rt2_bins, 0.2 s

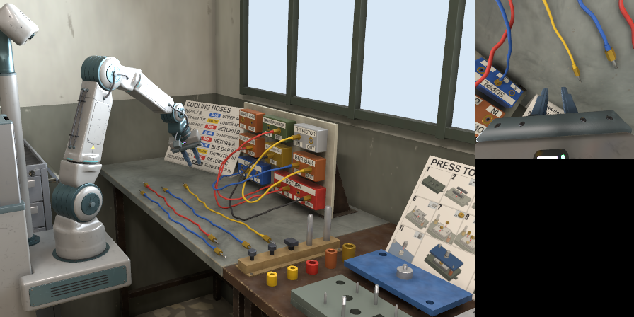R 548 219 110, 43 14 -89, -79 54 -29, 26. Base. Camera -266 -1459 611, 50 83 -25, 86 -51 0

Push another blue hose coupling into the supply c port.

0 124 131 109 136 138 152 195 128 128 128
